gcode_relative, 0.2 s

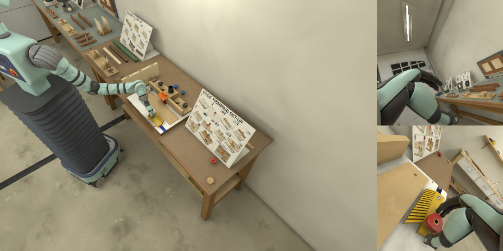R 243 -628 65, -1 1 -100, -56 -83 0, 46, tips 13 10 105, 20 68 105, 5 69 105. L 252 619 252, 78 14 -61, -46 -54 -71, 60, tips 12 -3 104, 18 -76 105, 4 -76 105. Base. Camera -479 -1295 1182, 54 28 -80, 46 -89 0

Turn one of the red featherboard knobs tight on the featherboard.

T1 G91 G1 X0.2 Y-0.1 Z0.7 A-0.3 B0.1 C21.5 S46.2
T2 G91 G1 X-0.4 Y-0.1 Z0.2 A0.0 B0.0 C0.0 S60.6
